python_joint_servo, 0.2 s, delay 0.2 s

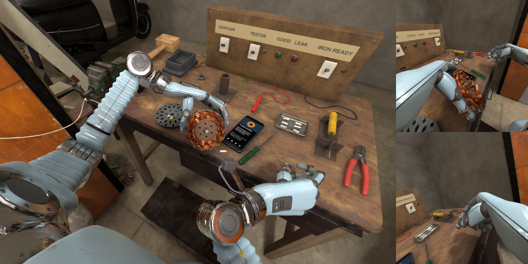R joints 16 3 -54 120 -78 -100 121, 465 -59 832, 85 19 -49, 32 -93 19, 0, tips 17 76 126, 18 102 128, 5 68 82, -9 63 72, -21 61 62. L joints 26 43 12 96 94 -92 -15, 485 206 823, -44 -37 -82, -67 74 2, 108, tips 16 -23 126, 25 -158 125, 7 -154 127, -11 -154 122, -28 -155 104. Torso joints 272. Camera 156 39 1224, 56 32 -76, 50 -87 0
right.servo_j([0.271, 0.052, -0.940, 2.095, -1.365, -1.749, 2.108])
right.gripper.move(0.000)
right.move_thumb(0.017, 0.076, 0.126)
right.move_index(0.018, 0.102, 0.128)
right.move_middle(0.005, 0.068, 0.082)
right.move_ring(-0.009, 0.063, 0.072)
right.move_little(-0.021, 0.061, 0.062)
left.servo_j([0.461, 0.746, 0.203, 1.669, 1.638, -1.600, -0.262])
left.gripper.move(0.108)
left.move_thumb(0.016, -0.023, 0.126)
left.move_index(0.025, -0.158, 0.125)
left.move_middle(0.007, -0.154, 0.127)
left.move_ring(-0.011, -0.154, 0.122)
left.move_little(-0.028, -0.155, 0.104)
torso.move(0.272)

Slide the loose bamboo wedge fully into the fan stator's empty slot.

right.servo_j([0.138, 0.059, -0.976, 2.049, -1.520, -1.826, 2.457])
right.move_thumb(0.016, 0.076, 0.126)
right.move_index(0.018, 0.102, 0.127)
right.move_middle(0.005, 0.069, 0.082)
right.move_ring(-0.009, 0.062, 0.070)
right.move_little(-0.020, 0.061, 0.063)
left.servo_j([0.462, 0.747, 0.201, 1.670, 1.636, -1.602, -0.261])
left.gripper.move(0.100)
left.move_thumb(0.016, -0.036, 0.129)
left.move_index(0.024, -0.138, 0.131)
left.move_middle(0.007, -0.141, 0.129)
left.move_ring(-0.011, -0.147, 0.122)
left.move_little(-0.027, -0.150, 0.106)
